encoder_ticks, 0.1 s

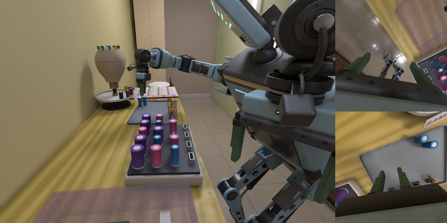R joints 137 71 -90 93 -87 100 -134, 515 -474 144, 7 -2 -100, -40 -92 0, 35. L joints 18 125 32 119 126 -85 70, 404 331 219, 0 0 -100, 47 -88 0, 110. Torso joints 314. Base. Camera 619 498 414, -23 -90 -38, -97 26 -2
3607,2852,1026,3102,1052,3186,518,35,2258,3470,2410,3398,3477,1084,2841,110,314,0,0,2048

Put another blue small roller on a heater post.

3606,2880,1022,3024,1041,3200,411,35,2257,3470,2410,3398,3477,1084,2841,110,313,0,0,2048
